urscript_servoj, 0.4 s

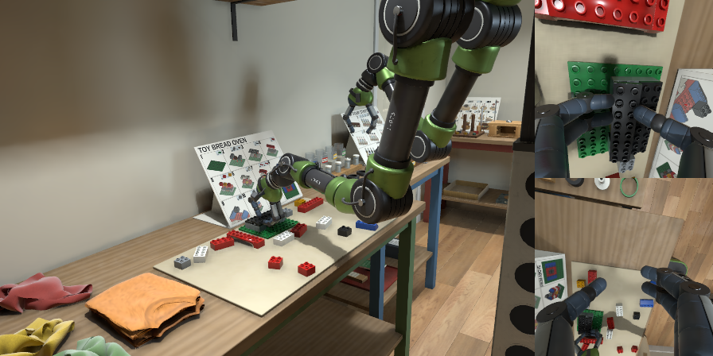R joints 27 21 121 26 -109 155, 512 -390 1082, -2 0 -100, -97 -24 2, 44, tips 0 -31 145, 12 30 147, -12 30 147. L joints -21 9 88 -23 -43 -152, 625 55 843, 30 -2 -95, 95 -4 30, 21, tips 0 19 129, 12 -19 131, -12 -19 131. Torso joints 656. Base. Camera -192 996 1317, 62 -74 -26, -77 -63 -4
servoj([0.4665, 0.3630, 2.1160, 0.4465, -1.8947, 2.7037]) # right
rq_move(166) # right
set_thumb([0.000, -0.031, 0.145]) # right
set_index([0.012, 0.030, 0.147]) # right
set_middle([-0.012, 0.030, 0.147]) # right
servoj([-0.3714, 0.1502, 1.5369, -0.4099, -0.7456, -2.6502]) # left
rq_move(213) # left
set_thumb([0.000, 0.019, 0.129]) # left
set_index([0.012, -0.019, 0.131]) # left
set_middle([-0.012, -0.019, 0.131]) # left
set_torso([0.656])
set_base([0.000, 0.000, 0.0000])

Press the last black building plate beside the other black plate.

servoj([0.4669, 0.3631, 2.1174, 0.4470, -1.8956, 2.7040]) # right
rq_move(165) # right
set_index([0.012, 0.030, 0.146]) # right
servoj([-0.3730, 0.1543, 1.5474, -0.4021, -0.7675, -2.6593]) # left
rq_move(195) # left
set_thumb([0.000, 0.024, 0.129]) # left
set_index([0.012, -0.024, 0.131]) # left
set_middle([-0.012, -0.024, 0.130]) # left
set_base([0.000, 0.000, -0.0002])
